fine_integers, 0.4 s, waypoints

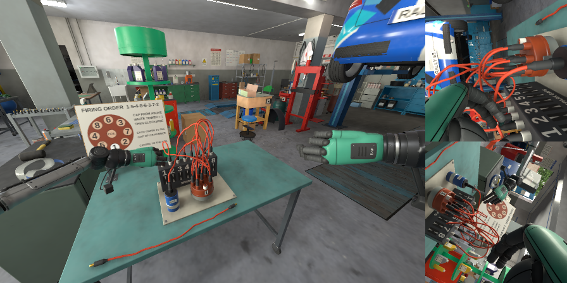R 484 -275 1185, 93 15 -33, -18 98 -5, 24, tips 15 27 124, 23 66 126, 6 67 125, -10 40 66, -21 39 60. L 662 238 1019, 81 -14 -57, 7 99 -13, 21, tips 15 -29 124, 24 -65 125, 6 -65 125, -10 -40 66, -22 -39 59. Base. Head 0 22. Camera 127 0 1383, 90 0 -44, 0 -100 0
48397,-27472,118475,-2040,18948,763,2420,1536,2730,12447,2341,6628,12565,623,6672,12520,-979,3986,6613,-2141,3860,5978,66209,23819,101912,91,21890,-1835,2116,1503,-2864,12436,2364,-6480,12527,618,-6480,12537,-969,-4009,6597,-2163,-3931,5899,0,0,0,-11,3839

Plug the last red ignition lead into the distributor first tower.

48373,-27462,118492,-2041,18944,763,2437,1546,2710,12450,2339,6633,12564,621,6677,12517,-985,4007,6527,-2119,3857,5987,57748,25251,102494,-2128,24338,-1352,2359,1495,-2845,12441,2365,-6643,12527,618,-6680,12537,-973,-4009,6602,-2146,-3933,5910,-3,5,-2,-9,3839
